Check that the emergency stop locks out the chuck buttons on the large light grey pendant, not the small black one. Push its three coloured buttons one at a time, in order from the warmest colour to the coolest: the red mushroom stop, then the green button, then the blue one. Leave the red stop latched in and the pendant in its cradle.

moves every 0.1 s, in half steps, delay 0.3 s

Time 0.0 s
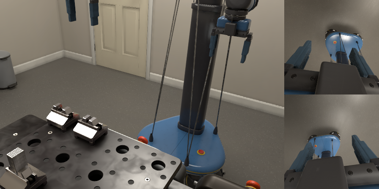C529 R448551468500600500414500551094e488517533 L573572445500600500414500551094e606533515

hold
L500502500
R500506500e500508500 L500506500e500508500
R500514500e500516500 L500514500e500516500
R500520500e500522500 L500520500e500522500
R500526500e500528500 L500526500e500528500
R500534500e500536500 L500532500e500536500
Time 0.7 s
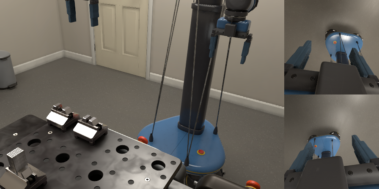C529 R448553468500600500414500551094e488518533 L573574445500600500414500551094e606535515

R500540500e500540500 L500540500e500540500
R500544500e502542501 L500546500e502540501
R500550500e502542504 L500550500e502540504
R502548501e500542503 L500546500e500540503
